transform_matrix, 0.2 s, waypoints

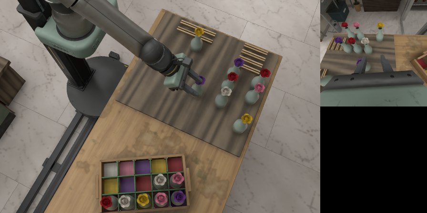R 609 -109 1035, 71 9 -70, 13 -99 0, 42. Base. Camera 665 -517 1946, -14 30 -94, 91 42 0
matrix: 0.695 0.132 0.707 0.609 0.093 -0.991 0.094 -0.109 0.713 0.000 -0.701 1.035; gripper: 0.042
base: 0.000 0.000 0.000

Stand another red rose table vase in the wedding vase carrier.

matrix: 0.707 0.192 0.681 0.623 0.138 -0.981 0.135 -0.062 0.694 -0.001 -0.720 1.035
